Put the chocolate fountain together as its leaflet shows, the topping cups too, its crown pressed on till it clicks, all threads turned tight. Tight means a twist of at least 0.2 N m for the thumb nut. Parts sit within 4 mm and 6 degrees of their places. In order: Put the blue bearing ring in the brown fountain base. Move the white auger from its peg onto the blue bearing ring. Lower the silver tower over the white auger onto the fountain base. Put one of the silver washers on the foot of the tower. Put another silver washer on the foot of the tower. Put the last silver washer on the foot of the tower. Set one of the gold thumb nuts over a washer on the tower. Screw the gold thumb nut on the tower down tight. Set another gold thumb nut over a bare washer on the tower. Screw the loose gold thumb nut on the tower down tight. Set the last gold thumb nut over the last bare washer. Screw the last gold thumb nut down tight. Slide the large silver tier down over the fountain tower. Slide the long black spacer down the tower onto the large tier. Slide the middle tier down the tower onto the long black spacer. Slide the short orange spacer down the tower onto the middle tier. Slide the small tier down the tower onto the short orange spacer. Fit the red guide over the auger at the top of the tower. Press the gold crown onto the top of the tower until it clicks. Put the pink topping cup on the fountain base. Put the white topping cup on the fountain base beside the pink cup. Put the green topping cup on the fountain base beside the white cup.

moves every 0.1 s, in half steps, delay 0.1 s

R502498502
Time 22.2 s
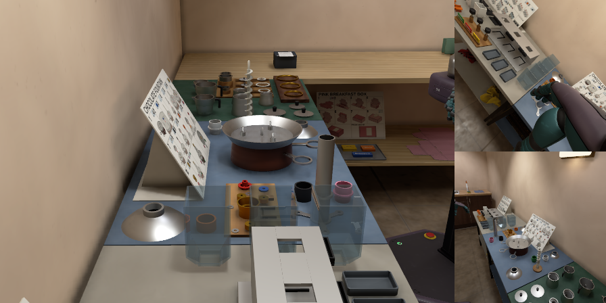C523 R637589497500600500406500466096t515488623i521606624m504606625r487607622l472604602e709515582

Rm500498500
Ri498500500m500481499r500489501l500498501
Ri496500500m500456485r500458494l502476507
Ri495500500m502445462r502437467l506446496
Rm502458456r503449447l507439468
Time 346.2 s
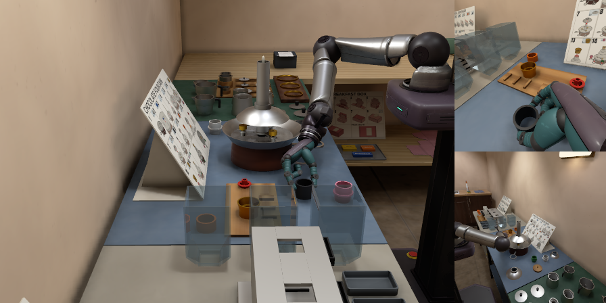C523 R553652550518570431403500474027t515516624i514572625m507544565r491541558l479540552e589586676

R515382515500520500500
R518370532500528500500m500501499r500501499l500501499
R517368548500532500500e548416538
R513370561500532500500e563402542
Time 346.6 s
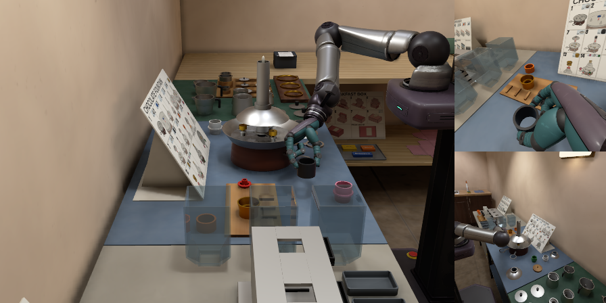C523 R555637552512570430401500483028t515516624i514572625m506545564r490542557l479541552e591577678

R509374573500530500500e580390541
R502376578500526500500e595372536
R497380581500522500500e611362527
R490382584500520500500e627358516
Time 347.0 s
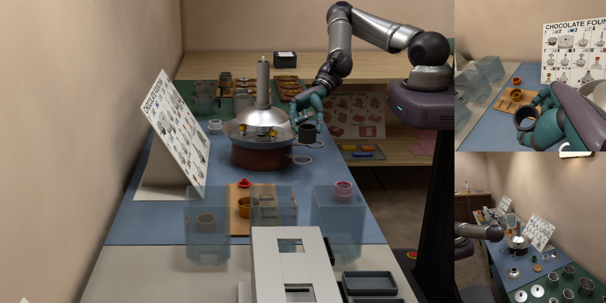C523 R555617563500571429400500500028t515516624i514572625m506545563r490542556l478541551e603560685

R484384586500518500500e640354500
R477388589500516500500e648356483
R473390591500516500500t500522496r500501499e647368467
R464392593500516500500e629412475
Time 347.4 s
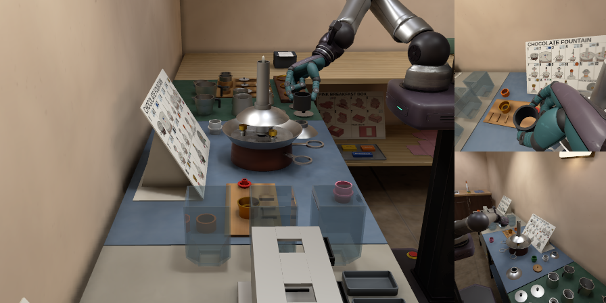C523 R552596579492571430401500512028t515516624i514572625m506545563r490542556l478541551e630532685

R460394592498514502500e599474502
R456398595498512502500
R451404599498510500500
R447412600498510500500
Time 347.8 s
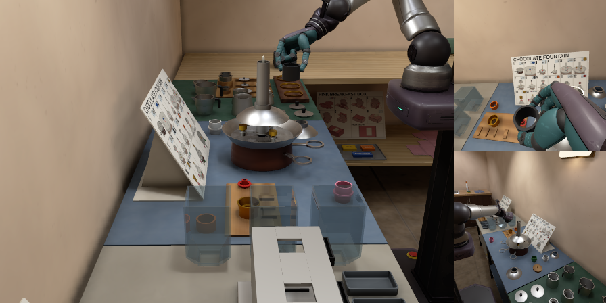C523 R545580593486571431402499520028t513516624i514572625m506545563r490543556l478541551e643531687

R440422601500508500500
R439442594500506500500
R444466581500506500500
R456496559e486526512
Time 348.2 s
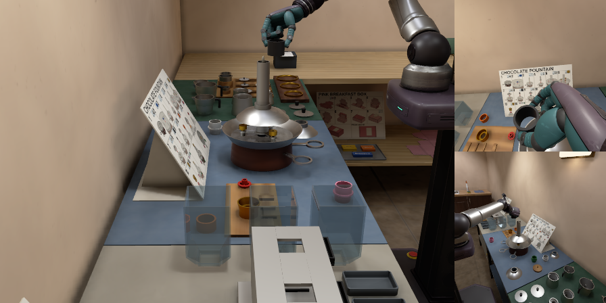C523 R535568609483571431403500524028t513516624i514572625m506545563r490543556l478541551e642541692

R473524538
R486542518
R495550507
R500544502
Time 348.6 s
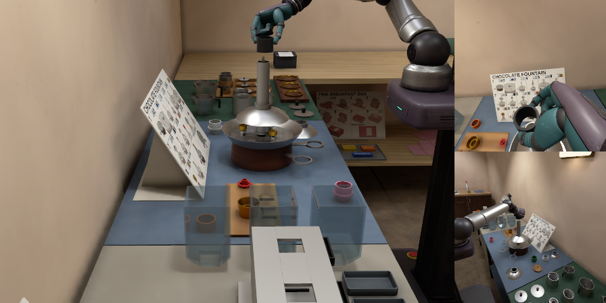C523 R530571616482570431403500525028t513516624i514572625m506545563r490543556l478541551e641544694

hold
hold
hold
hold
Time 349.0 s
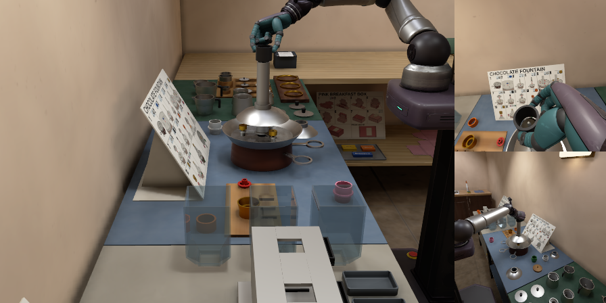C523 R530576616482570431403500526028t513516624i514572625m506545563r490543556l478541551e641545694

hold
hold
hold
R503500496
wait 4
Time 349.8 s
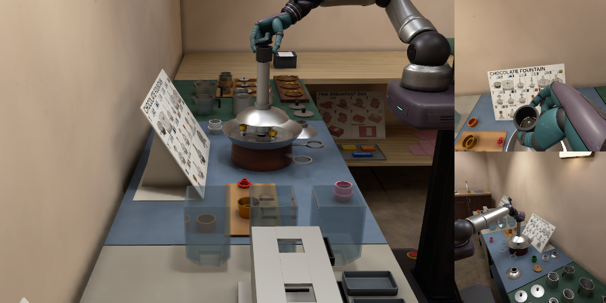C523 R530576615482570431403500526028t513516624i514572625m506545563r490543556l478541551e641544694

R500500498
R498500498500500502500
hold
R498502500
R498502500500500502500
R500504498
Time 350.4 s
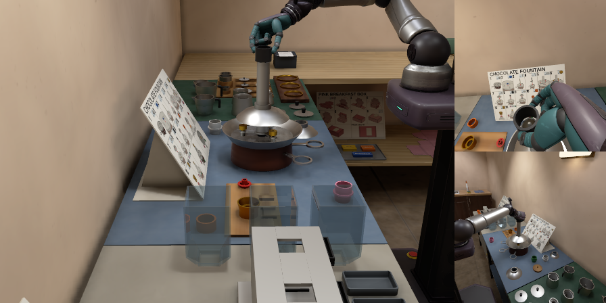C523 R529576615481570431403499526028t513516624i514572625m506545563r490543556l478541551e640544694

R500506498
R502514498
R502528498
R502546498
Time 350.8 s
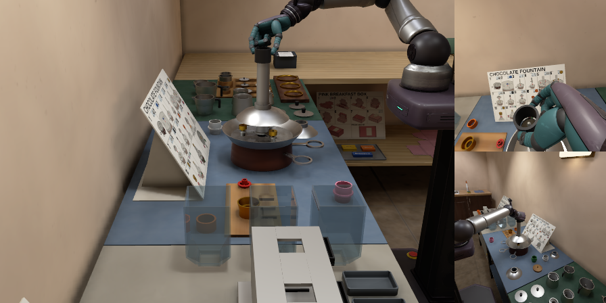C523 R529578615480570431403498526028t516516625i514572625m506545563r490543556l478541551e640545694

R503572496
R502584498e491510502
R502594500e489510502
R502596498e486508501
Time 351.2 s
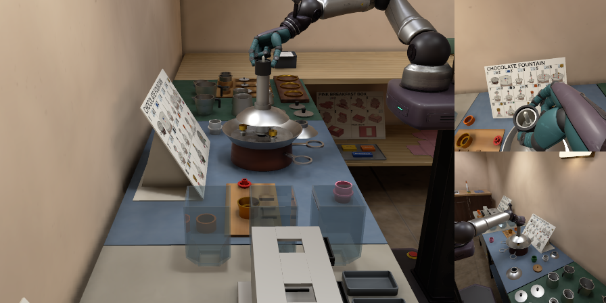C523 R529590615481570431403499526028t514516625i514572625m506545563r490543556l478541551e639547695

R502590498e482510501
R502580498e482510501
R502566498e482512501
R502552498e486512501
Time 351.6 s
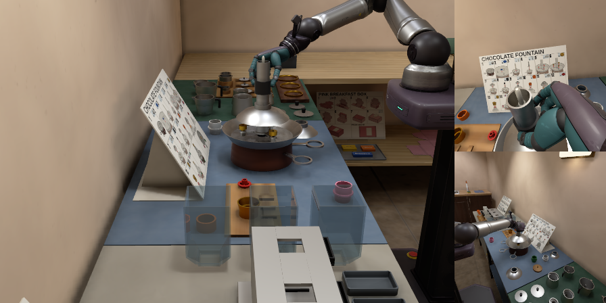C523 R529604615481570431403499526028t513516625i514572625m506545563r490543556l478541551e636549695

R502536498
R502526498
hold
hold
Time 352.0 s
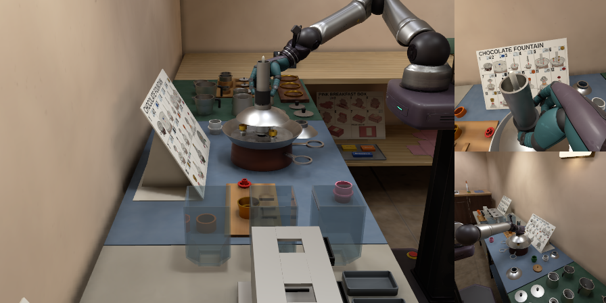C523 R529609615481570431403499526028t513516625i514572625m506545563r490543556l478541551e635550695

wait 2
Rt501517497i503484496
R500500500t500506499i501495499
Rt500499500i500501500
Rt500497500i499503500
Rt500495500i500505500
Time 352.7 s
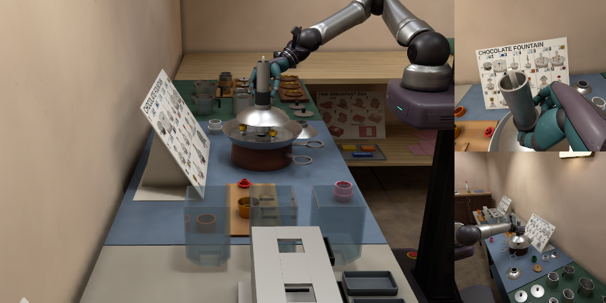C523 R529609615481570431403499526031t513514624i514574625m506545563r490543556l478541551e635551696

Rt501493500i500510500m500499505r500498504l500500503
R502498498t501496500i501508500m500500506r500499504l500499503
Rt501500500m500500506r500498507l501498506
R504498501i501501500m500500505
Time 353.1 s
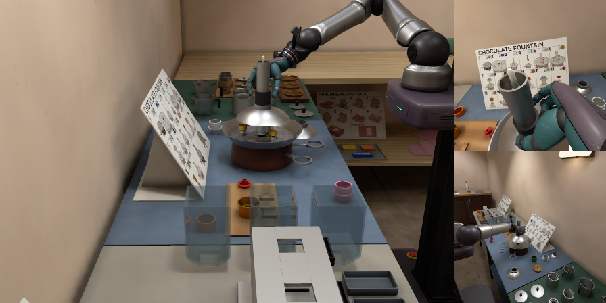C523 R529609615481570431403499526041t514508624i515583625m506545568r490541559l478541554e635551696

R506494511t501502500m500499505r500500504l500500503
R509490526r500500502l500500502
R513482541r500500502l500500502
R515476552
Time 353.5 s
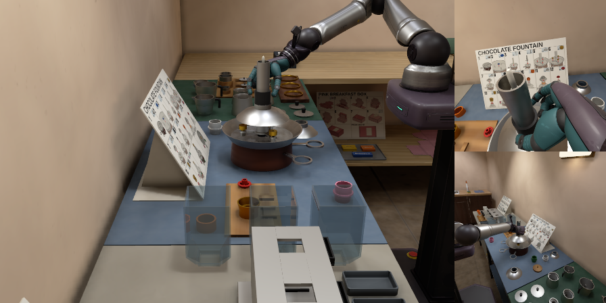C523 R530609617481570431403499526039t515510624i515583625m506544573r490541564l478540558e638550696

R517472552m500500501r500500502
R516474546
R513482531
hold
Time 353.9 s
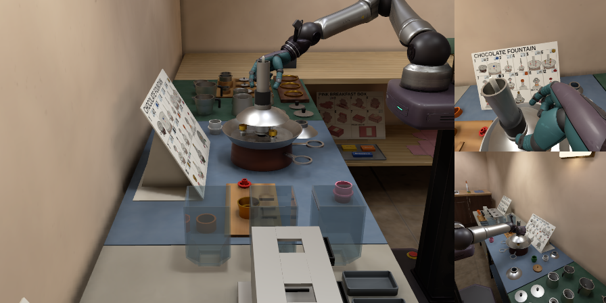C523 R532605626481570431403499526039t515510624i515583625m506544574r490541566l479540559e645554698

R503494505
hold
hold
hold
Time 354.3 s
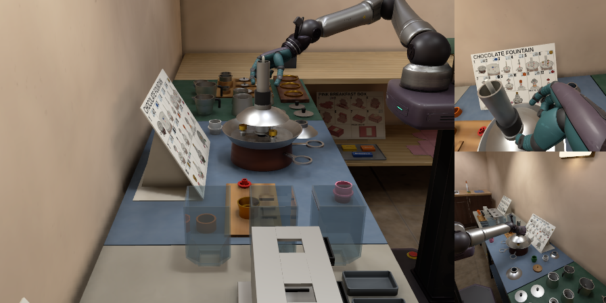C523 R532604627481570431403499526039t515510624i515583625m506544574r490541566l479540559e646555698

B499497500
B496489500
B491476500
B487462501
B483451501
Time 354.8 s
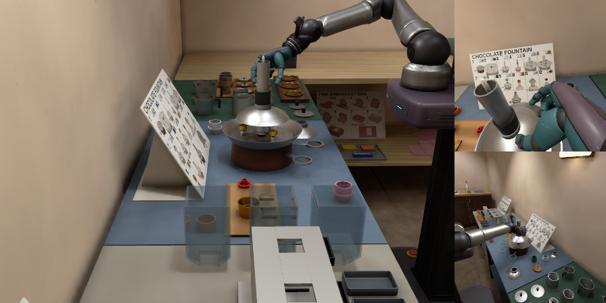C523 R533604630481570431403499526039t515510624i515583625m506544574r490541566l479540559e648555703

B480444501
B478440500
B478439501
B479440501
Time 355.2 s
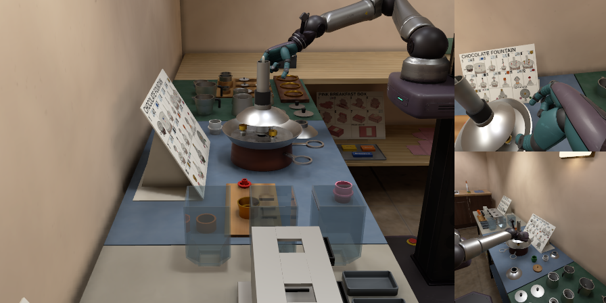C523 R542604657481570431403499525039t515510624i515583625m506544574r490541566l479540559e657555731

B481445501
B484453500
B487463500
B491475500
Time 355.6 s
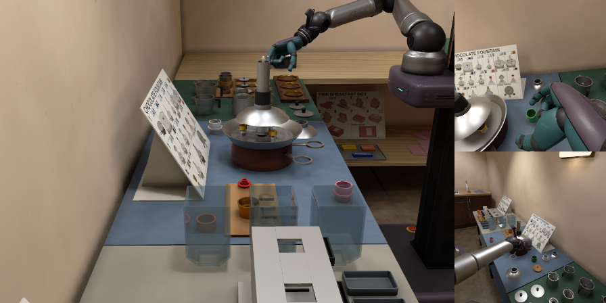C523 R549604677481570431403499525039t515510624i515583625m506544574r490541566l479540559e663555748

B496488500
hold
hold
R500500498
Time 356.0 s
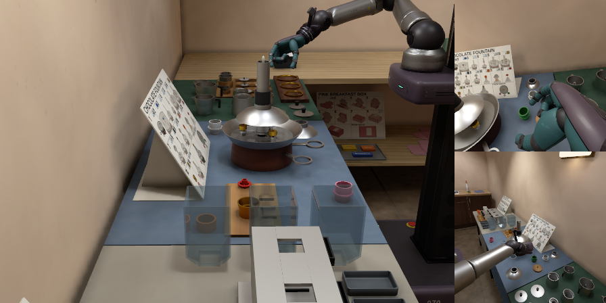C523 R551604683481570431403499525039t515510624i515583625m506544574r490541566l479540559e665555755

hold
hold
hold
hold
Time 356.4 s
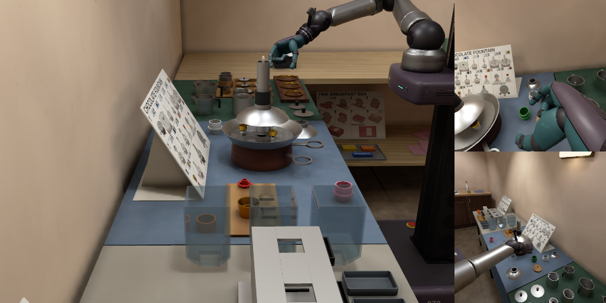C523 R551604683481570431403499525039t515510624i515583625m506544574r490541566l479540559e665555755

R509514496t500492500i500508500
R520534494
R535564488
R548586485
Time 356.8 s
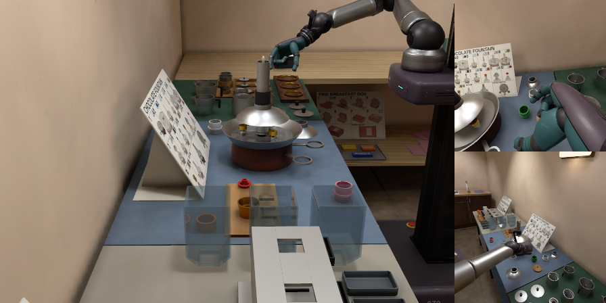C523 R553608682481570431403499525049t515503625i515591625m506544574r490541566l479540559e665555755

R561606481500500498500e513520507
R567614478e527578519
R572618477500500498500
R567616478
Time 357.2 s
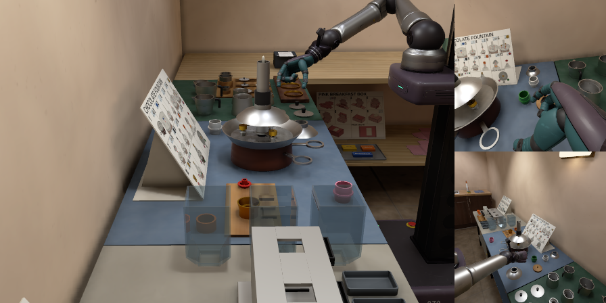C523 R563626679482570431403500525051t515502624i515591625m506544574r490541566l479540559e669564757

R552606483
R535596488
R518580493e521596496
R509564496502500498500e509574494
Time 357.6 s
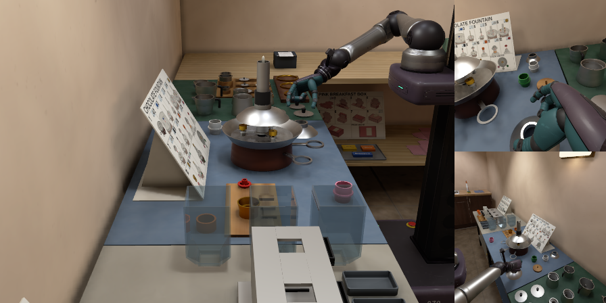C523 R569640678481570431403499526051t515502624i515591625m506544574r490541566l479540559e674580758

R503542496e505546497
R502522498e500520498
Re500510498
hold
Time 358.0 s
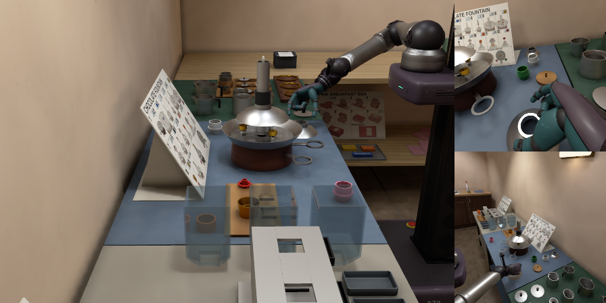C523 R570647677482571432403500526051t515502624i515591625m506544574r490541566l479540559e675590758

hold
hold
R500508498t500505500i500494500
R500520498
R500534500i500494500
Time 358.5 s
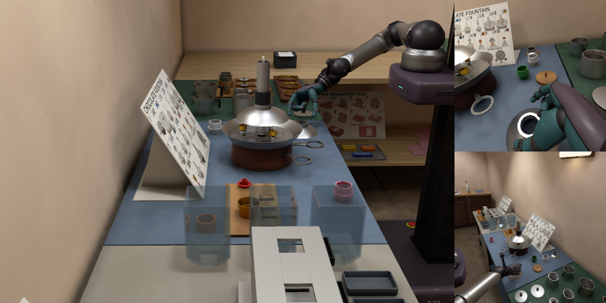C523 R570647677482571432403500526049t515503624i515590625m506544574r490541566l479540559e676590757

R500540500t500504500i500495500
R500538498t500504500i500495500
R500530498t500504500i500495500
Rt500504500i500495500
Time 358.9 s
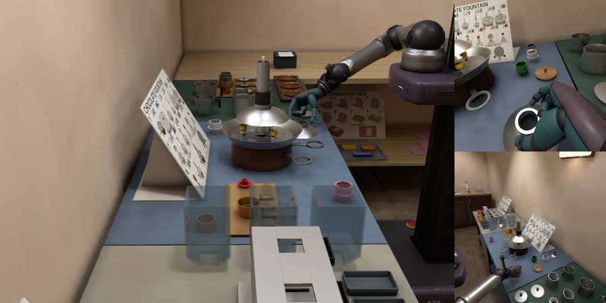C523 R570654677482571432403500526039t515509624i515581625m506544574r490541566l479540559e676596757

Rt500504500i500495500
R502502500i500495500
Rt500504500i499500500
Rt500504500i500502500
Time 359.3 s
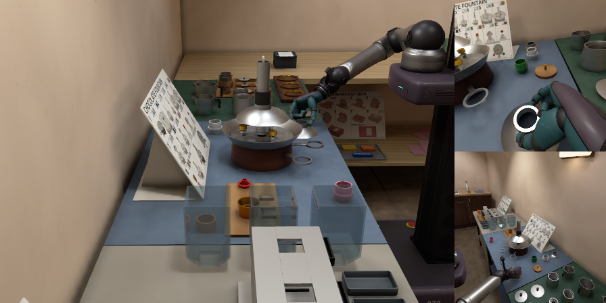C523 R570655677482571432403500526032t515513624i515577625m506544574r490541566l479540559e676596756

Rt500504500i500495500m500500499r500500499
Rt501513499i502485498m500500497r500500497l500500498
Rt501521496i502477495
Rt501523495i502477494m500500497r500500497l501500497
Rt502525495i503476494m500500497r500500497
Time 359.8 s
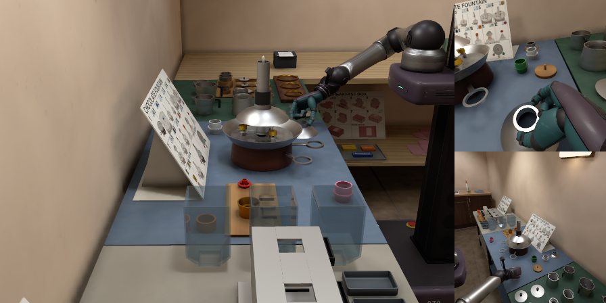C523 R570655677482571432403500526029t515516624i514575625m506544571r490541563l479540557e676596756

Rm500500497l501501498
Rm500500497r500500497l500500498
R500490498m500500497r500500497l500500498
R500472498500502500500
R497448495m500500497r500501497l500501498
